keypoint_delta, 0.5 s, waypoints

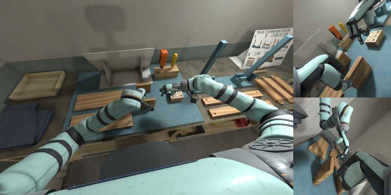R 97 460 326, -43 90 6, -89 -44 12, 0, tips 18 37 68, 14 40 105, 5 37 62. L -16 469 301, 7 99 10, -14 11 -98, 34, tips 13 -16 105, 17 -63 105, 3 -62 105. Base. Head -10 52. Camera 596, 1 83 56, 100 -1 0

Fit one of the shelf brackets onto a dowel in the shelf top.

R500499500t500500500i500500500m500500500 L525501513499496473467507482t500500500i500500500m500499500 B500500500 E501500
